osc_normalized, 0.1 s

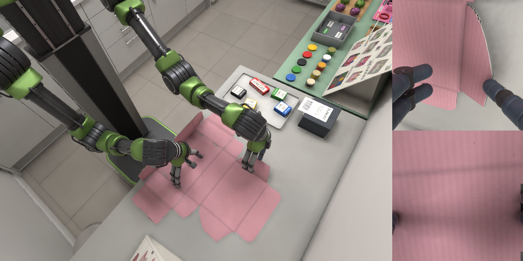R 579 -35 17, 22 -2 -97, 1 -100 2, 126, tips 0 -75 145, 12 74 147, -12 74 146. L 771 127 70, 21 -27 -94, 5 96 -26, 53, tips 0 36 145, 12 -35 147, -12 -34 147. Base. Camera 850 -193 844, -38 33 -87, 76 64 -9

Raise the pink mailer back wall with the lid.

[0.000, 0.000, 0.000, 0.000, 0.000, 0.000, -0.85, 0.000, 0.000, 0.000, 0.000, 0.000, 0.000, 0.000, 0.000, 0.000, -0.002, 0.013, -0.001, -0.012, 0.002, 0.005, 0.39, 0.000, 0.000, 0.000, 0.000, 0.000, 0.000, 0.000, 0.000, 0.000, 0.000, 0.000, 0.000]
